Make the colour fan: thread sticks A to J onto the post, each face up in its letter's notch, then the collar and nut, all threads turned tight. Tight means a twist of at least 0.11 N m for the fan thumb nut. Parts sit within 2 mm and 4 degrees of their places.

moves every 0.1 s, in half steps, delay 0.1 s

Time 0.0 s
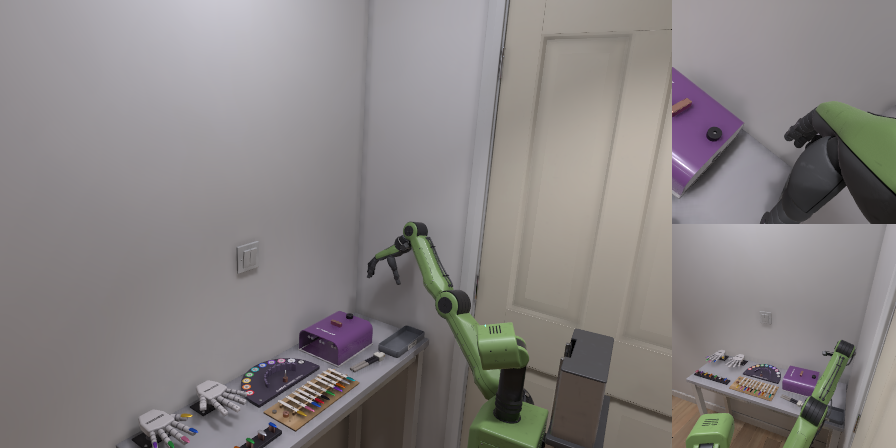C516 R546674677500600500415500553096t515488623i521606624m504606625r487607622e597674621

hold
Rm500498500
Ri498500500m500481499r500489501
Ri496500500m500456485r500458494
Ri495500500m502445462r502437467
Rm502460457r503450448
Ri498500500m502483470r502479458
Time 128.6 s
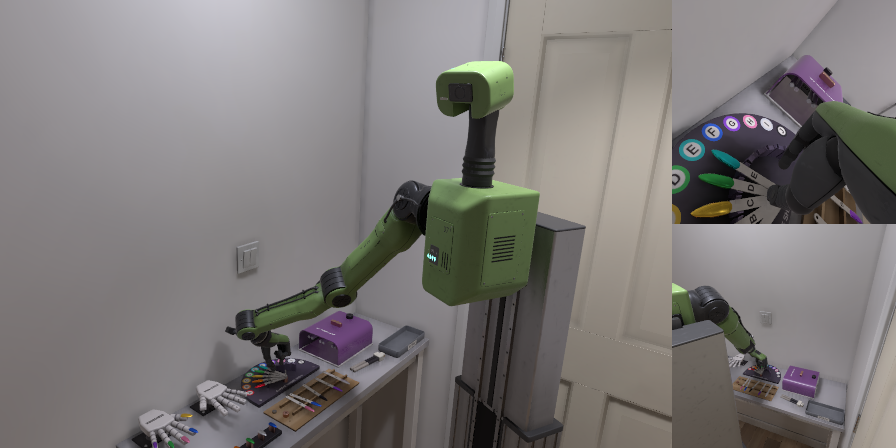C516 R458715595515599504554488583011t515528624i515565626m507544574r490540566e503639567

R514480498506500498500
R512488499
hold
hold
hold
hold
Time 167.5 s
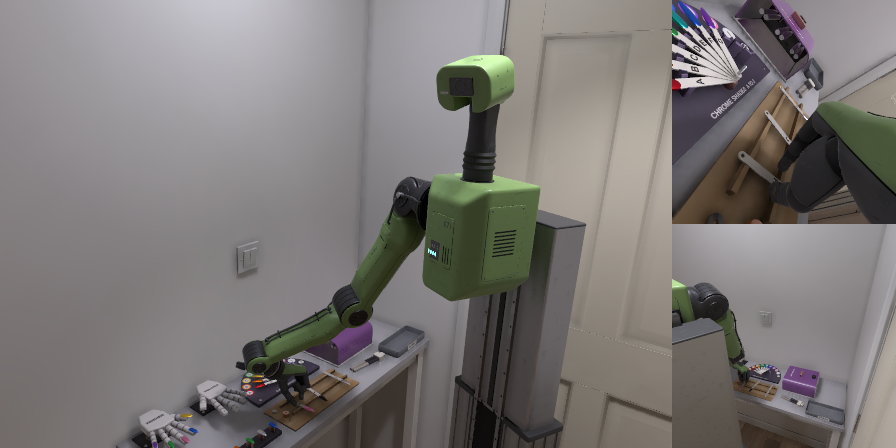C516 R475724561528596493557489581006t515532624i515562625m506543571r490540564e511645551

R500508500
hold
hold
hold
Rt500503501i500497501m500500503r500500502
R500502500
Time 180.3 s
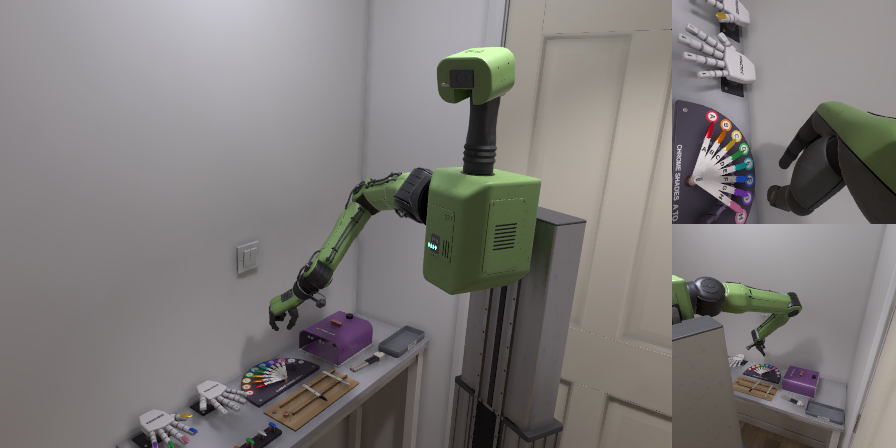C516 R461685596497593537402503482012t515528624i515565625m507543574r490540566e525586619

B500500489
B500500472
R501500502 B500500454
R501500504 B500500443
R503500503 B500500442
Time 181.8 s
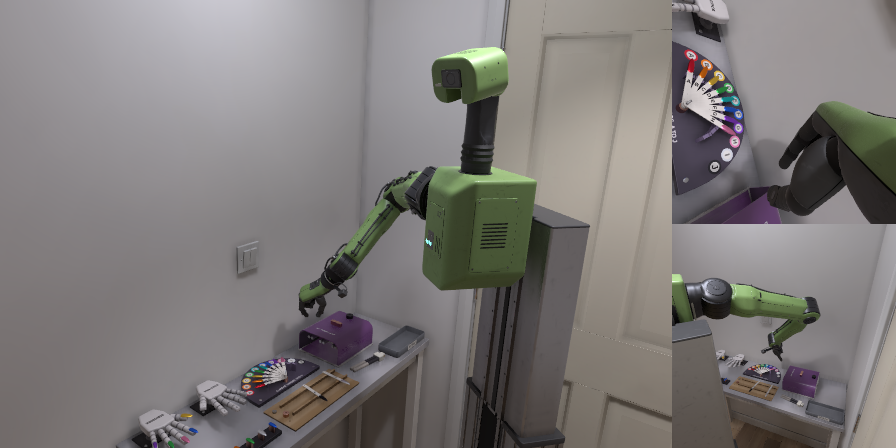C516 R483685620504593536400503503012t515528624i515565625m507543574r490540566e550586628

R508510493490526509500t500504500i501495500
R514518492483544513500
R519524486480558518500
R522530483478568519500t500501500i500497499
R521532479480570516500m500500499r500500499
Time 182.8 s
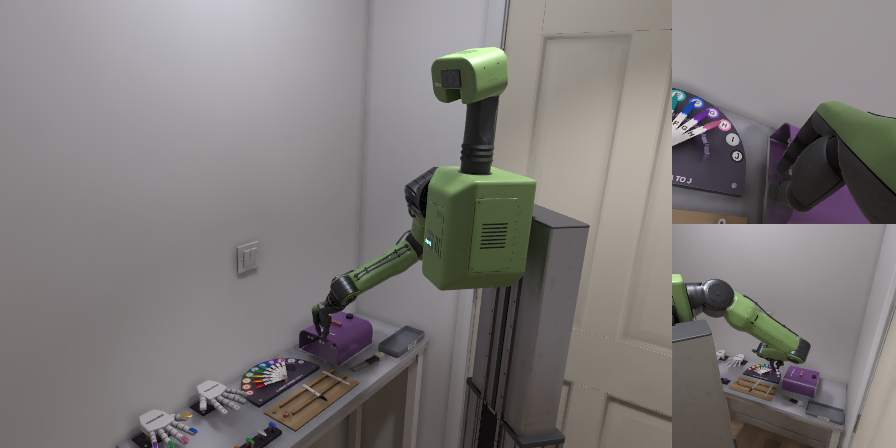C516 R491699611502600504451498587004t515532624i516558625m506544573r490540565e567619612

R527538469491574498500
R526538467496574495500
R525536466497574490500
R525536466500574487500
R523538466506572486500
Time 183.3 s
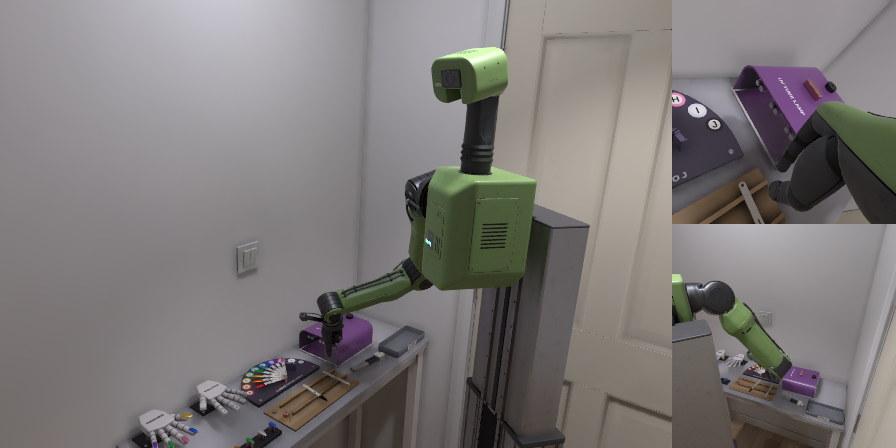C516 R498709602504600497517503599005t515533624i516560625m506544574r490540566e563636594

R521542471508570485500
R514544475512562484500
R508536485509544487500
R502524493506526492500
R502510499
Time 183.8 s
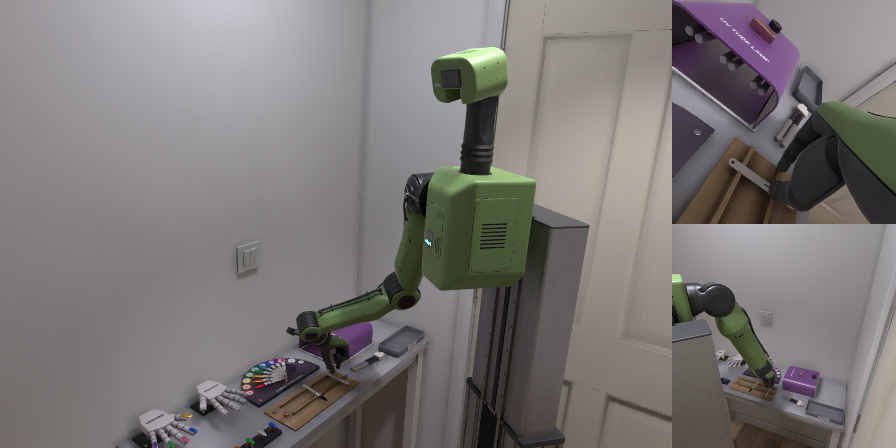C516 R503720596516599499565490576005t515533624i516560625m506544574r490540566e546645578

hold
R502500499500500500500
R500500500
hold
hold
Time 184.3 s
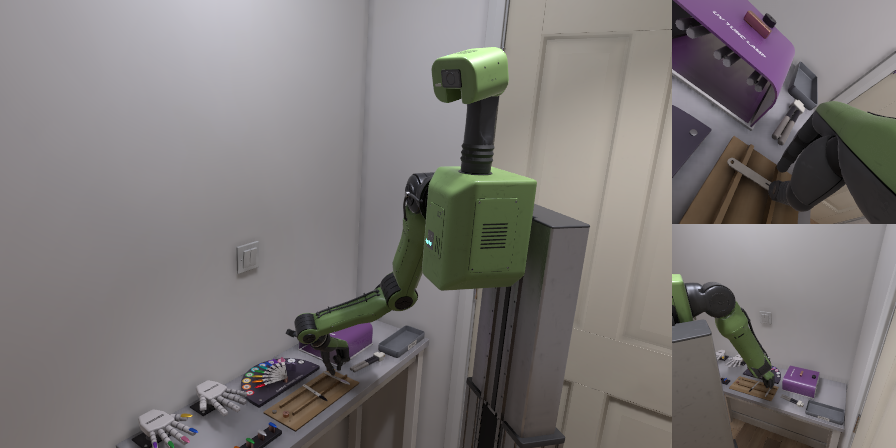C516 R503720596516599500566490575005t515533624i516560625m506544574r490540566e545645577

hold
R500508500
R501516498498500501500
R501520498
R499518498498500501500
R500514500
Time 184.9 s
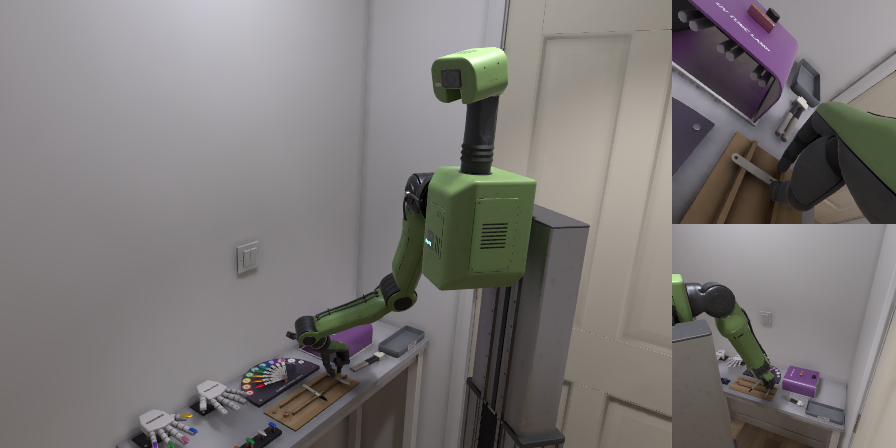C516 R503723596516599498566491575005t515533624i516560625m506544574r490540566e544645576

R500512500
R500508500500500500500
R500504500
R500502500500500500500
hold
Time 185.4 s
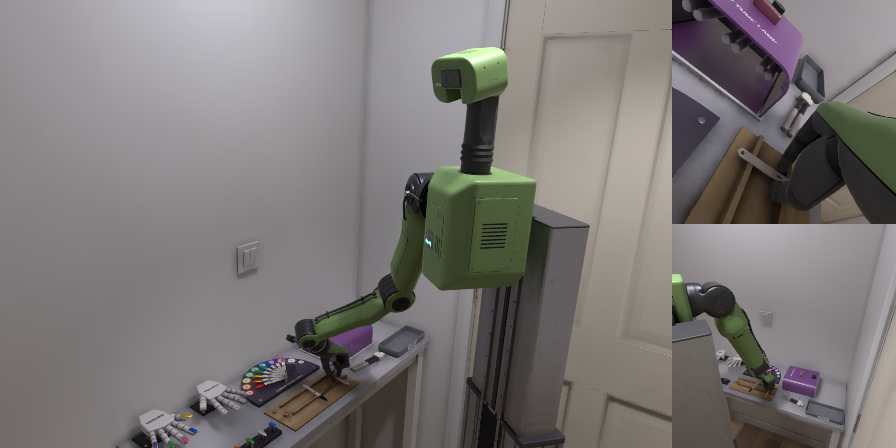C516 R503726596516599497566492575005t515533624i516560625m506544574r490540566e544645575

hold
hold
Rt500504500i500497500
hold
Rt500504500
Rt500504500i500497500
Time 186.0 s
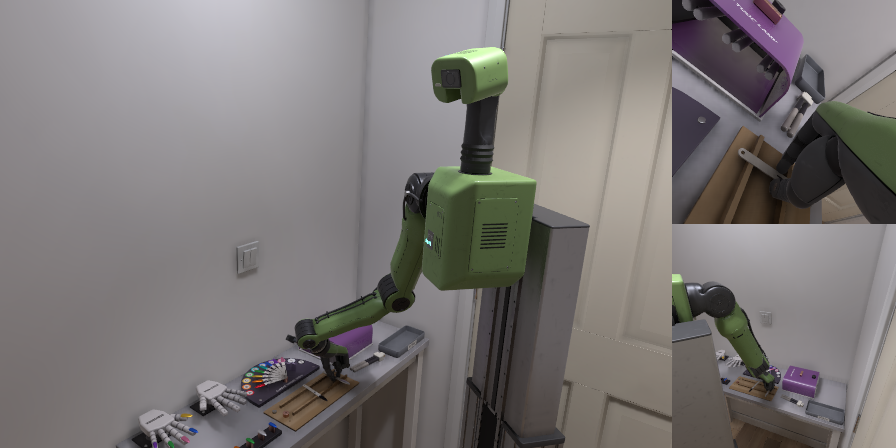C516 R503726596516599497566492575000t515536624i516558625m506544574r490540566e543645575

Rt500501500i500499500m500500499r500500499
Rm500500498r500500498
hold
Rt500502499i500497499
Rm500500499r500500499
hold
R500502500
R500506500i500498500
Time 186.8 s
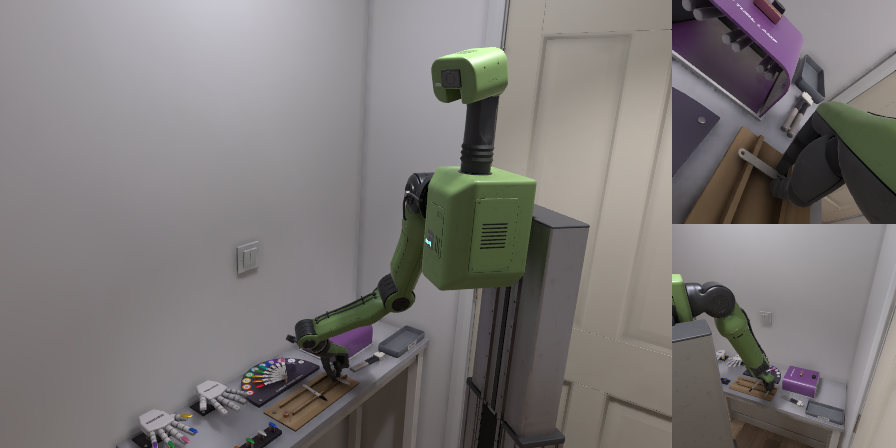C516 R503726596516599497566492575000t515536624i516557625m507544572r490540564e543645575

R500506500
hold
R499502498500500500500
hold
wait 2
R498480501502498499500
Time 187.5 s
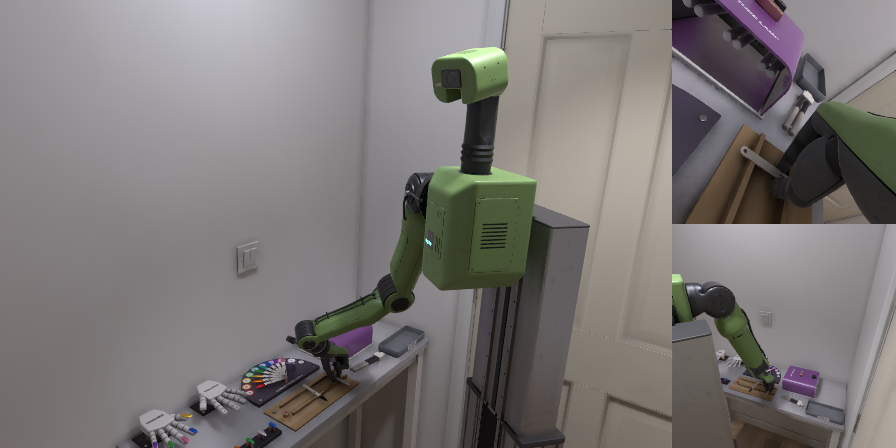C516 R503727596516599497566492575000t515536624i516558626m507544572r490540564e543645575

R496458501502492499500
R484438511494470500500
R472432519486446502500
R460442520482432501500
R453464518482428501500
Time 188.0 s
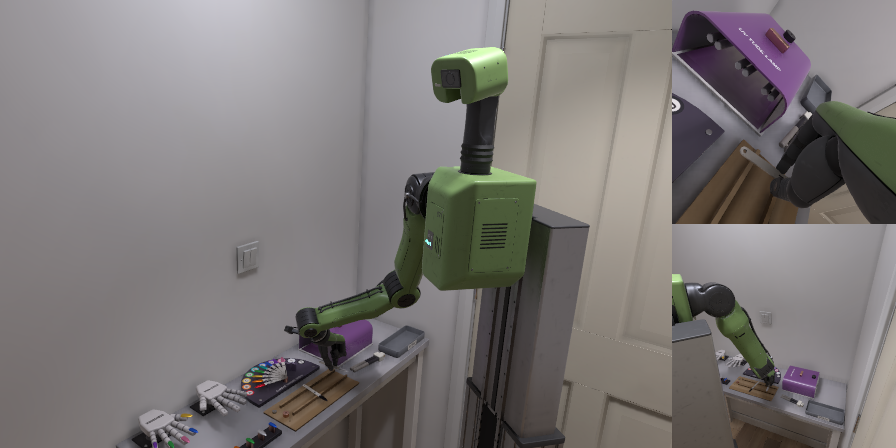C516 R499714598516599496544497590000t515536624i516558626m507544572r490540564e550642584

R448482515484426503500
R448492513487426504500
R448498509489426505500
R448502507493424504500
R448502507497424505500
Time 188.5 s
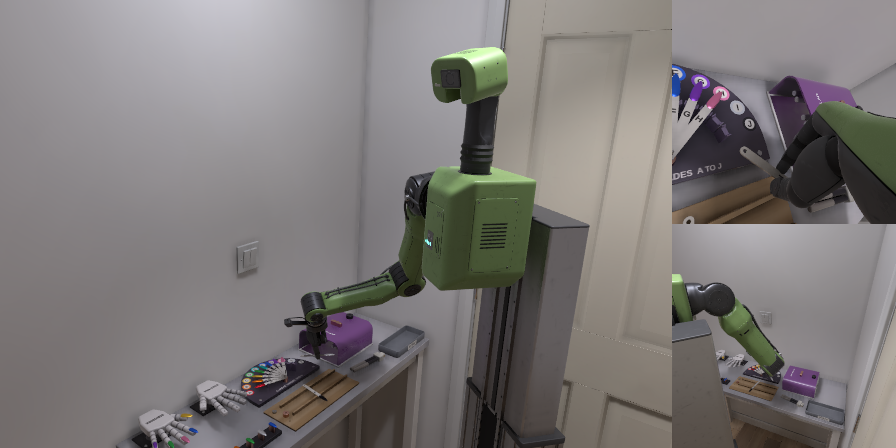C516 R486710601517598494485509598000t515536624i516558626m507544572r490540564e553639590

R448502507500426506500
R451500504504426507500
R455500503508426506500
R459500502512426507500
R463500500515426508500
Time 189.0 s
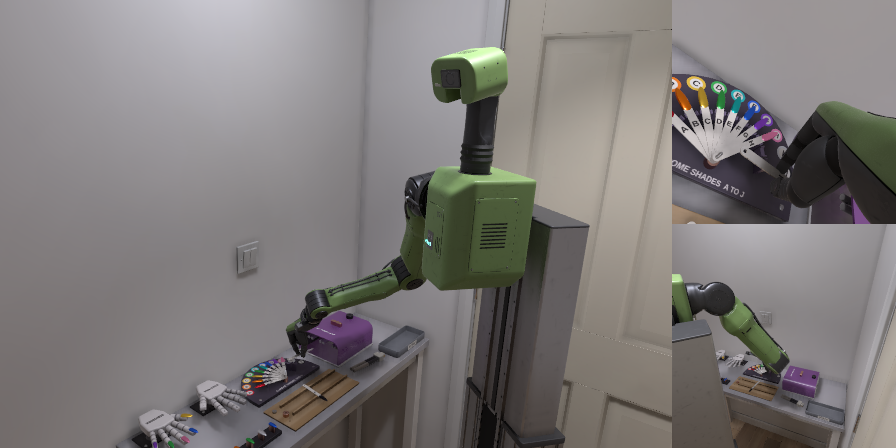C516 R472710603512599508422505562000t515536624i516558626m507544572r490540564e555636595

R468508499517430510500
R475516499515436510500
R485520498511456509500
R493518498504476507500
R498510499
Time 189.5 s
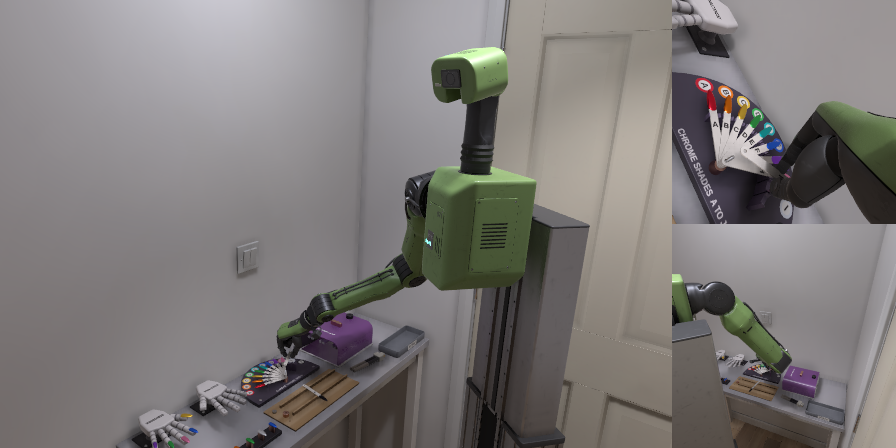C516 R465713604497597523401494516000t515536624i516558626m507544572r490540564e556635596

R498502501499498502500
hold
R500500500
hold
R501506498500498500500
R501512498
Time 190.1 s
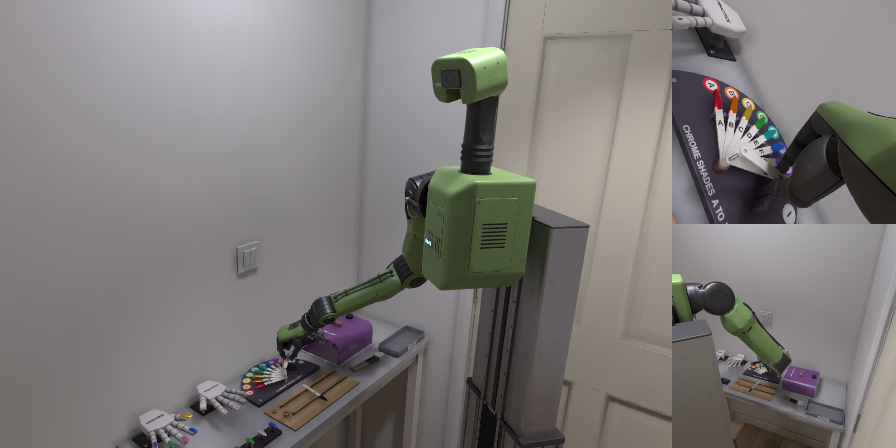C516 R465715604494597523401492512000t515536624i516558626m507544572r490540564e557635595

R499512498500498500500
R498506499
R500506500
R502506499
R500506500
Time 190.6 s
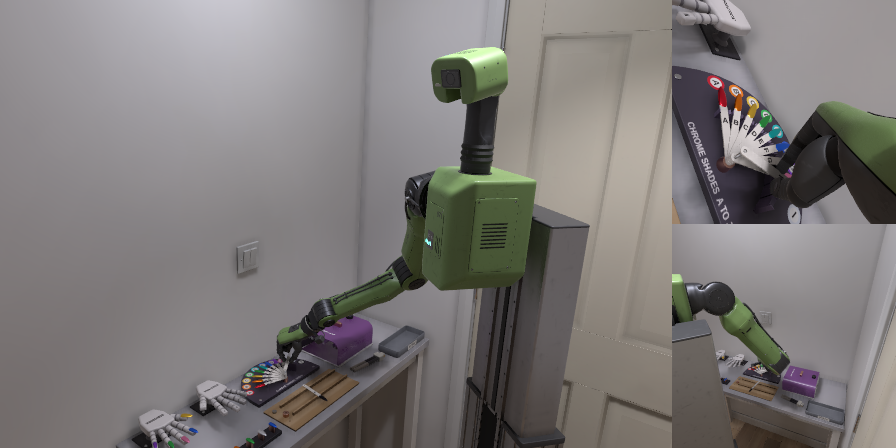C516 R465717603494597523401491510000t515536624i516558626m507544572r490540564e556636594

R500504500
hold
hold
R500506500
R500510500
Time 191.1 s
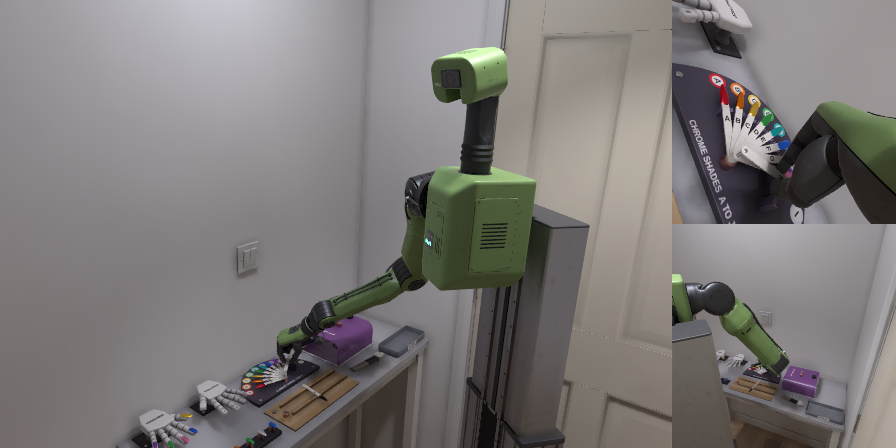C516 R465718603494597523401492510000t515536624i516558626m507544572r490540564e556637594

hold
R499500498500500500500
R500500500
hold
hold
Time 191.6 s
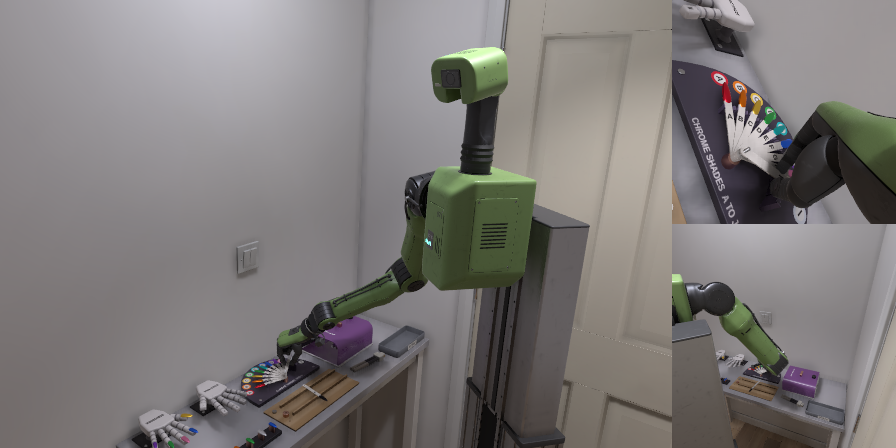C516 R465719603494597523401492510000t515536624i516558626m507544572r490540564e555637593

hold
Rt500501500i500499500
Rt500499500i500501500
Rt500498500i500502500
Rt500496500i499504500
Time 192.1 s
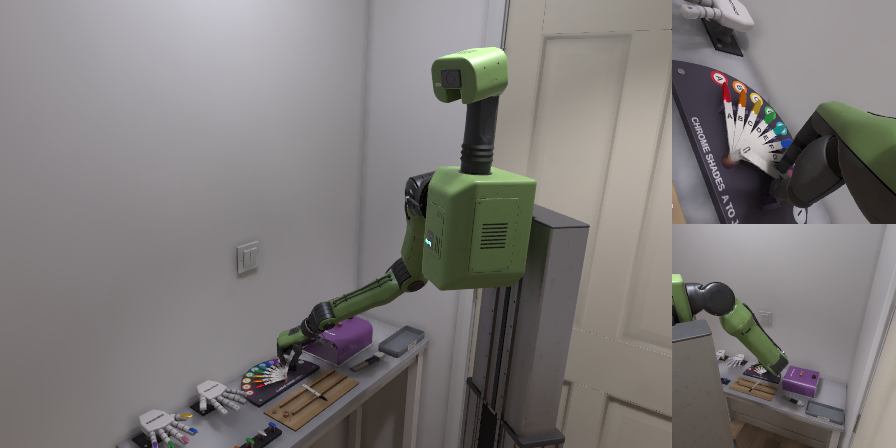C516 R465719603494597523401492510002t515535624i516559626m507544572r490540564e555637593

Rt500495500i499505500
Ri499507500m500500501r500500501
Rt501497500i500504499m500500502r500500502
hold
Rt500499500
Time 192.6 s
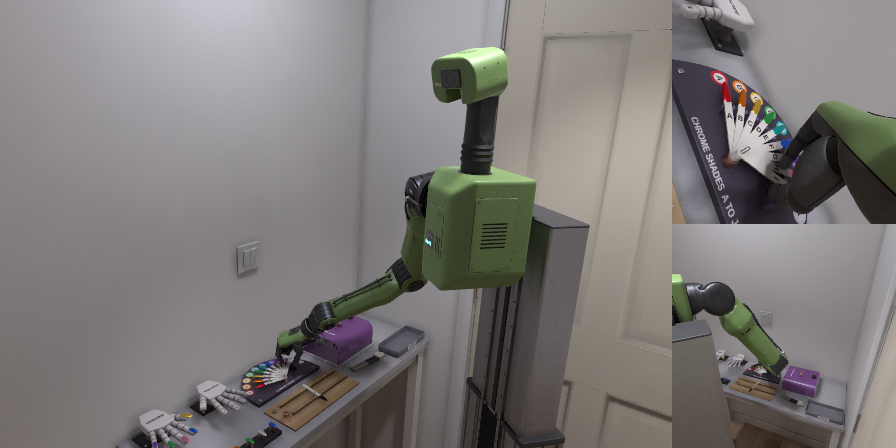C516 R465719603494597523401492510011t515529624i515565625m507544574r490540565e555637593

Rr500500501
R500494500
R500490500m500500501
R500486500
R501482498
R502480499502500499500
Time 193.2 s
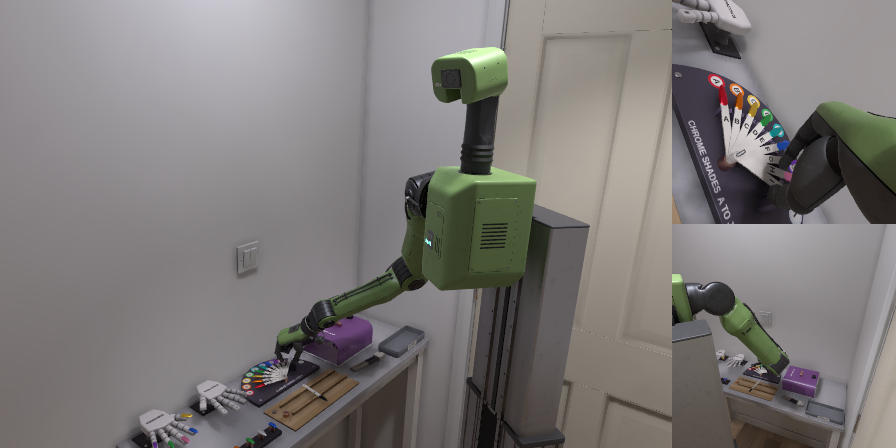C516 R465717604494597523401491510011t515529624i515565625m507544574r490540566e556637594

R500480500
R500482500
R500488500
R499494498
R500498500500500500500
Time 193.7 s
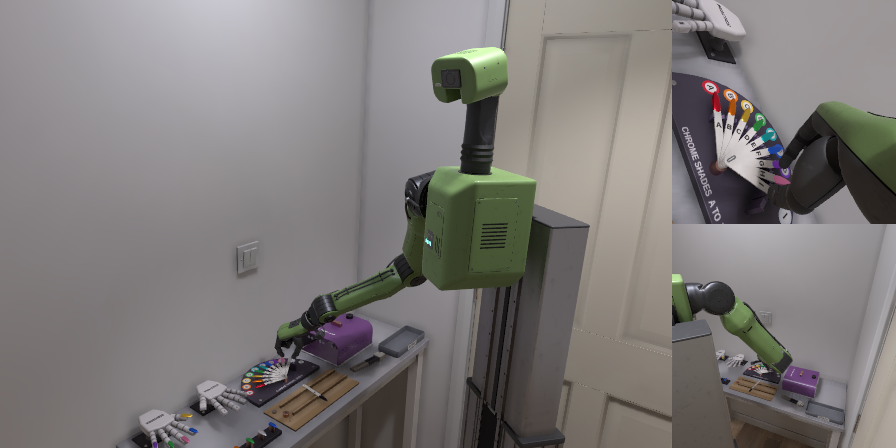C516 R465713603494597524401491510011t515529624i515565625m507544575r490540566e557635597

hold
hold
R499496498499510496500t500504500i500497500
R498490499496524493500
R494486493492542488500i500497500
R493490490487558485500t500501500i499500500
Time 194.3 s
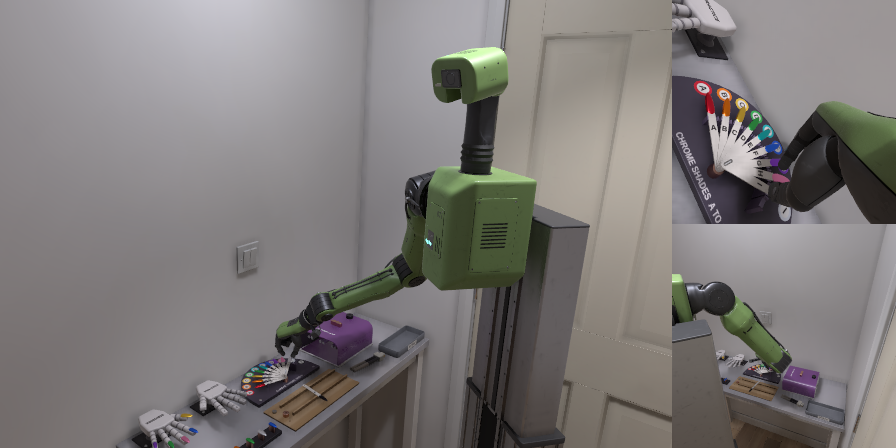C516 R465711603503598521404497527006t515532624i515563625m507544575r490540566e555636595

R492494488487568483500t500501500i500499500m500500498r500500499
R495498489488570481500t500500499i500501500m499500500r500500499
R500500487490570480500t500501500i500499500m500500499
R506500486492570479500t500501500m500500499r500500499
R511498482494570479500m500500498r500500499
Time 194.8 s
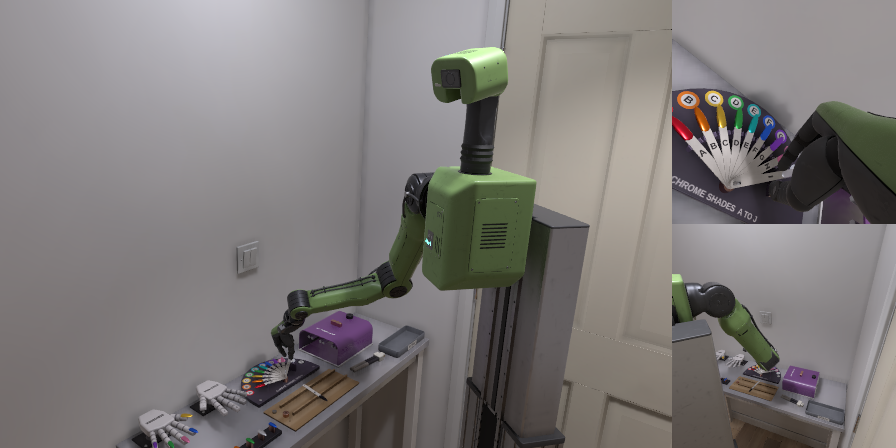C516 R465711599524597503433514573005t515533624i515562625m506544574r490540565e543640587

R515496479496570478500i500499500r500500499
R518496476500570477500m500500501r500500501
R520496475502570477500t500501500m500500501r500500501
R523500472505570476500t500499500m500500502r500500502
R525500472509568474500t500501500i500499500m500499500r500501500
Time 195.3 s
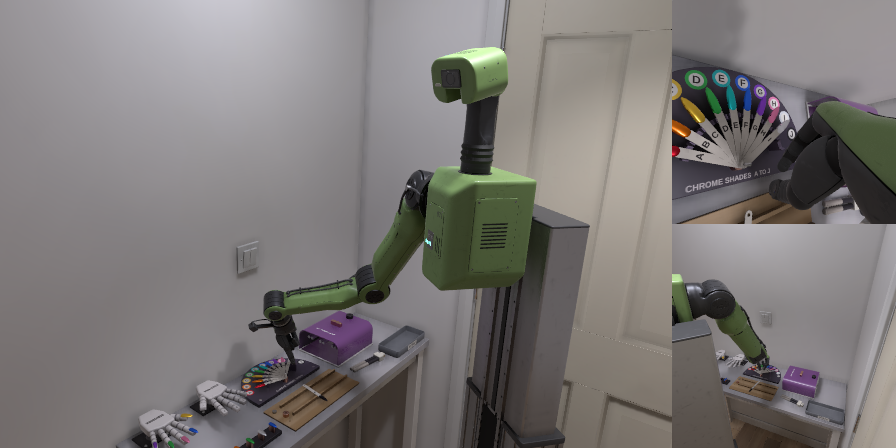C516 R469710592538591481494523597004t515534624i515561625m506544573r490540565e526640577

R532502466513566473500m500500499r500500499
R537506462516564470500m500500498r500500498
R547510455523562470500t500499500m500500501r500499501
R553514453530558475500
R552530458535548492500
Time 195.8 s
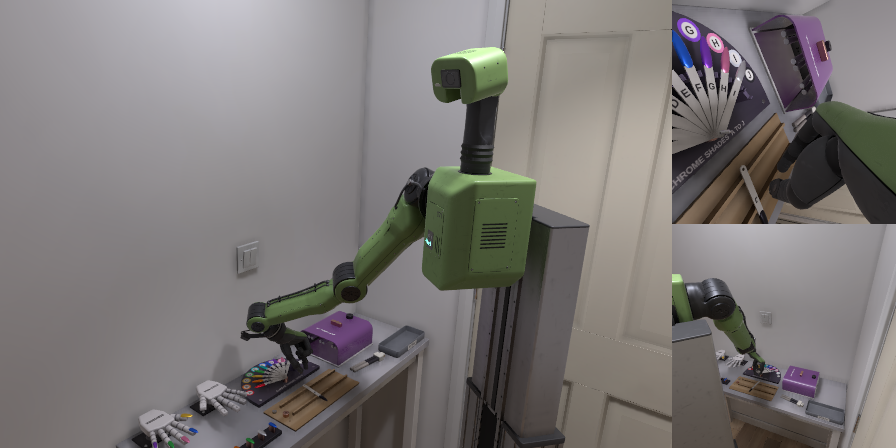C516 R481712580544585470558499582003t515534624i516560625m507543574r490540566e508634564

R542542467538536508500
R532538480532524516500
R518524489519514515500
R507514496509506510500
hold
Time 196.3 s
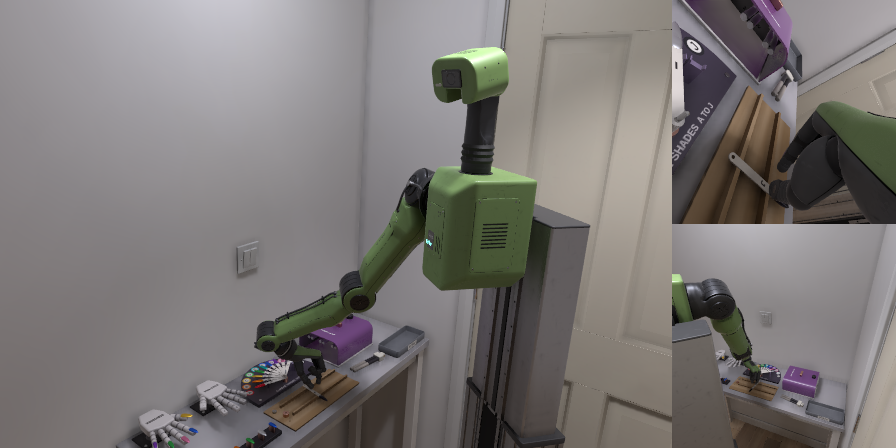C516 R487720576532593482573488567004t515533624i516560625m507543574r490540566e515639561

hold
R498498501
R500500500
R500508500
R499516498498500501500
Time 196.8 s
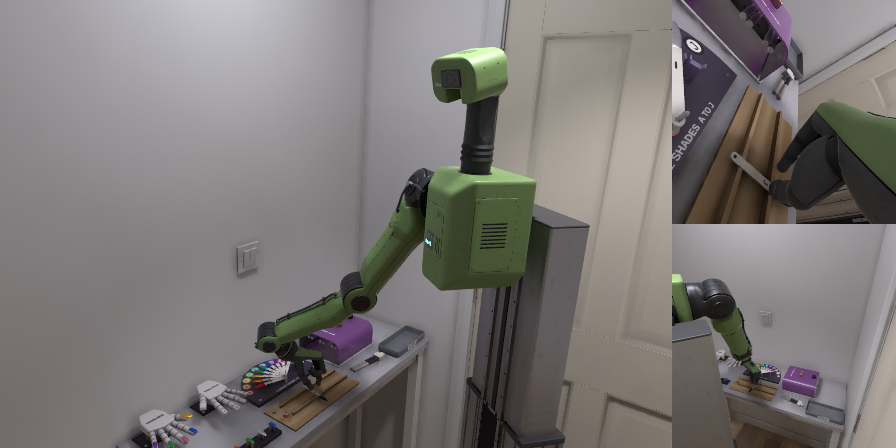C516 R487721576531594483574488566004t515533624i516560625m507543574r490540566e515640561

R499518498
R500516500499500502500
R500514500499500502500
R500512500
R500508500498500501500
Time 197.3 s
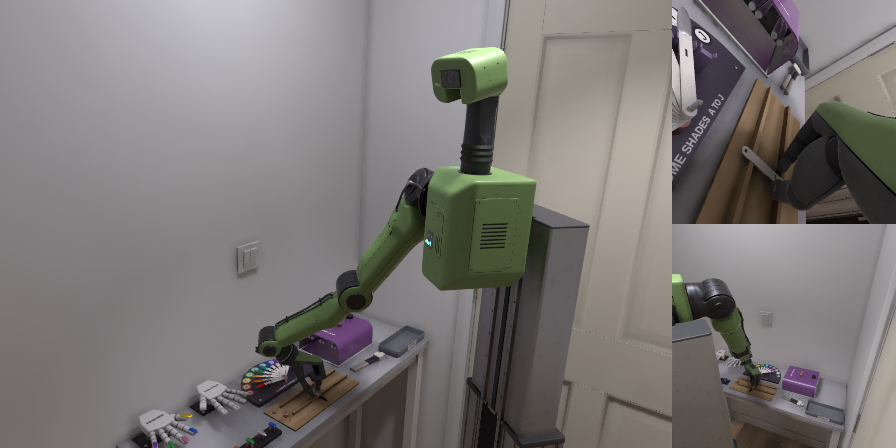C516 R487725576530594481574490566004t515533624i516560625m507543574r490540566e513638560

hold
R500502500
hold
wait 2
Rt500504500i501496500
hold
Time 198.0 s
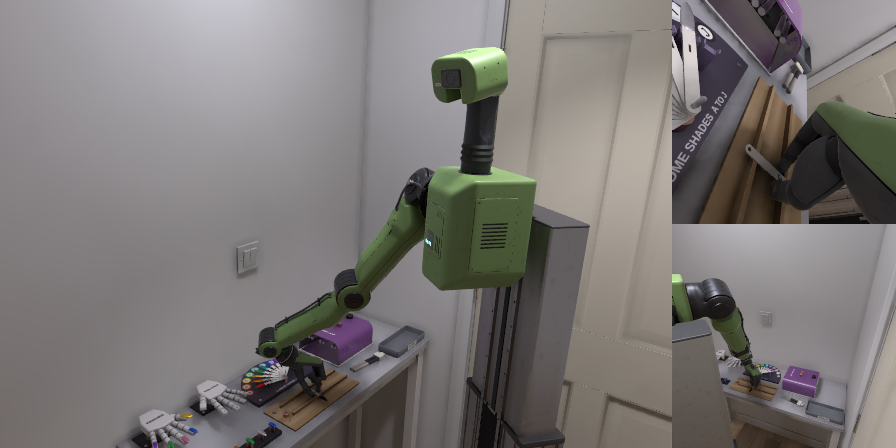C516 R487726576529594481574491567003t515534624i516560625m507543574r490540566e511638559

Rt500504500i500496500
Rt500501500i500499500
Ri500499499m500500499r500501499
Rm500500498r500501498
Rt500503499i500497499
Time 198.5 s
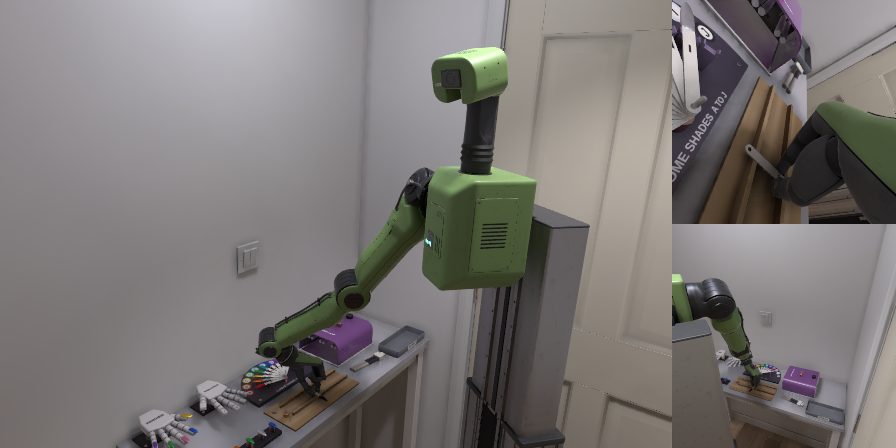C516 R487726576529594481574491567000t515536625i516558625m507543574r490540565e511638559

hold
Rm500500499r500500499
hold
R500502500
R500506500
R500506500
hold
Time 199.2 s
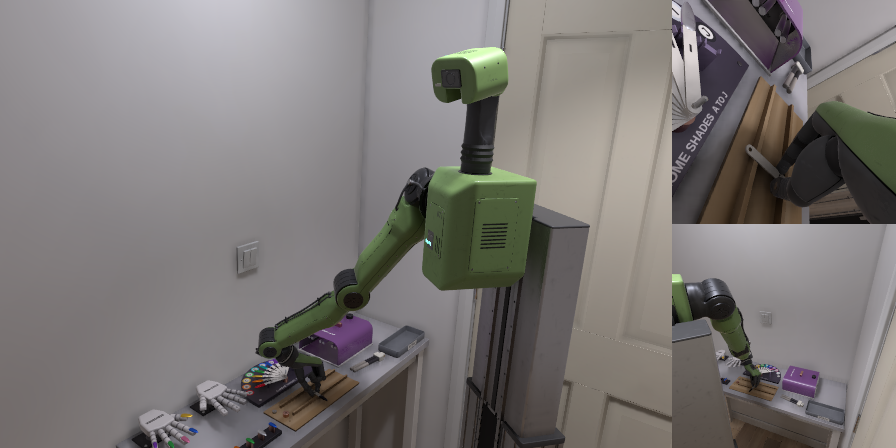C516 R487726576529594480574491567000t515536624i516558625m507544572r490541564e511637559

R500502500500500500500
hold
hold
R500492500
R498478501501500498500
R490452509501502489500
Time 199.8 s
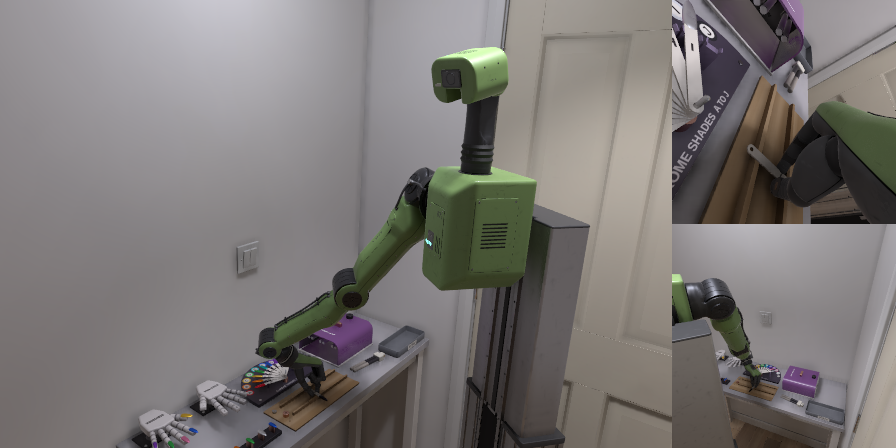C516 R487726576529594480574491567000t515536624i516558625m507544572r490541564e511637559

R479430521501504483500
R469430544
R470446569
R484464588501490504500
R503478595500480508500
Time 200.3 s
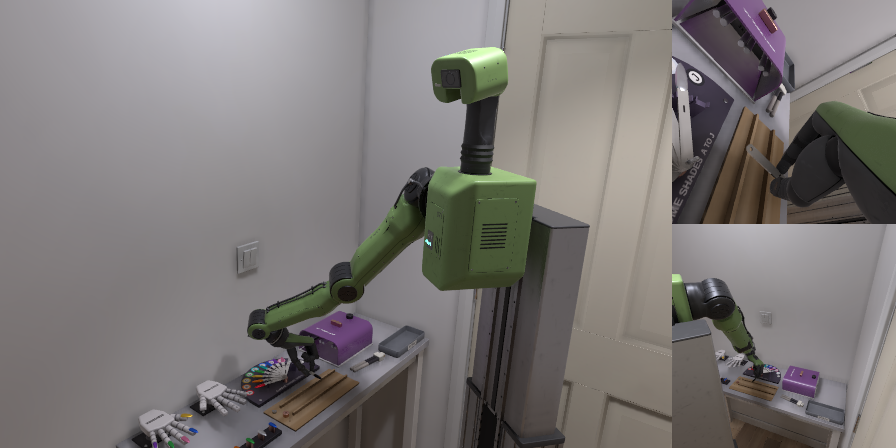C516 R481712585536591481574484565000t515536624i516558625m507544572r490541564e507633565

R519482594502474508500
R521478588504474507500
R518482563504480505500
R511488538502486501500
R505494517
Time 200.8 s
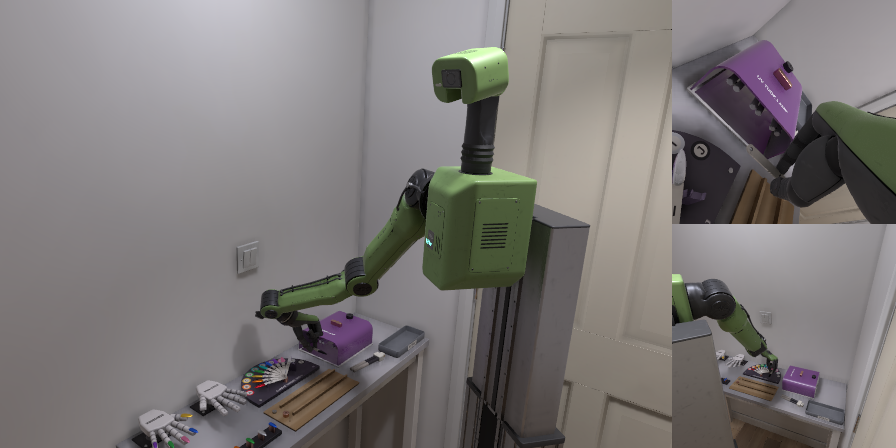C516 R484706607534594489561487578000t515536624i516558625m507544572r490541564e519635579

R504496505502498499500
hold
hold
R500500500 B500500501
B500500508
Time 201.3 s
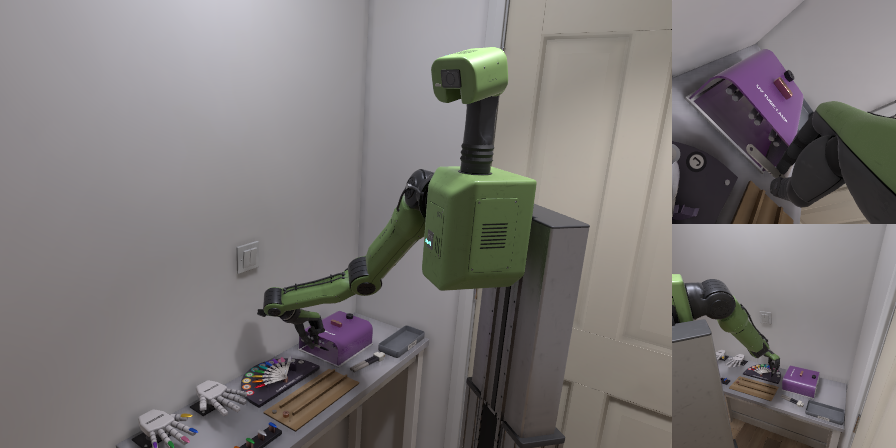C516 R485705610534594491559487580000t515536624i516558625m507544572r490541564e521636581

B500500521
B500500537
R499500496 B500500551
R498500494 B500500562
R499500496500498500500 B500500570
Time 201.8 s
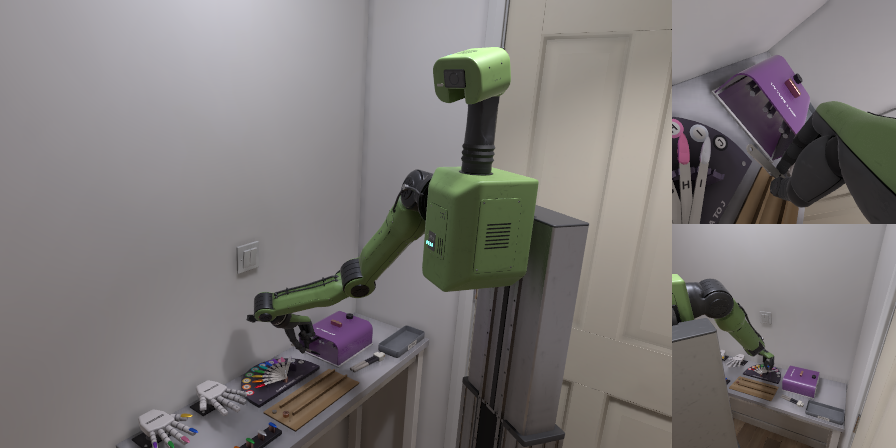C516 R475705600534594494551487585000t515536624i516558625m507544572r490541564e514636575

R499498498 B500500574
B500500575
B500500572
B500500566
B500500556
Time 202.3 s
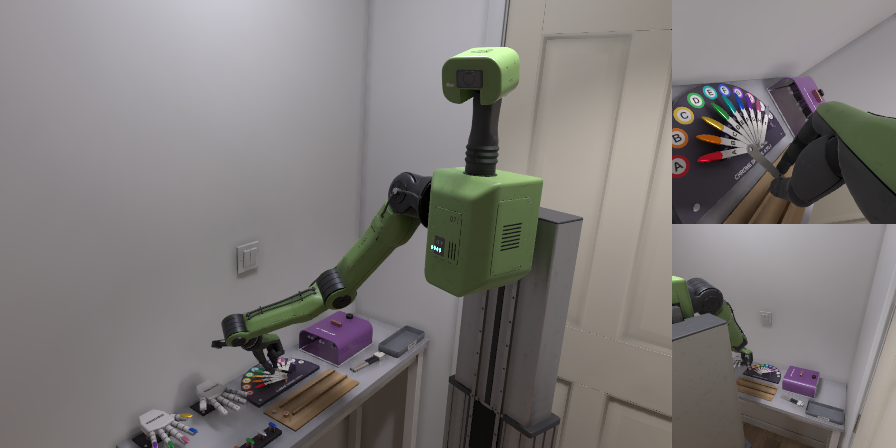C516 R454705565535594504524487596000t515536624i516558625m507544572r490541564e497636551

B500500544
R501500502 B500500529
B500500514
R499502504500502500500
hold
